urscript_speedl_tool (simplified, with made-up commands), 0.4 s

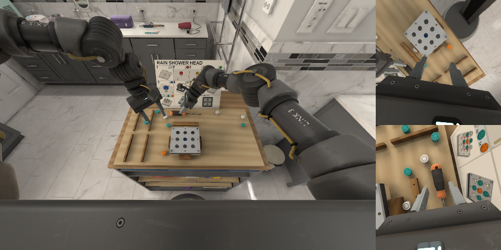R -39 576 537, -50 87 1, 2 0 100, 50. L -131 403 327, 24 96 -13, -80 13 -59, 56. Base. Head 0 54. Camera 648, 0 81 58, 100 0 0

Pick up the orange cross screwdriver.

right: speedl(in_tool([0.000, 0.000, 0.000, 0.00, 0.00, 0.00]), a=5)
right: rq_move(140)
left: speedl(in_tool([-0.001, -0.018, -0.048, 0.60, 0.83, -1.03]), a=5)
left: rq_move(126)
set_base([0.000, 0.000, 0.000])
set_head([0.00, 0.00])
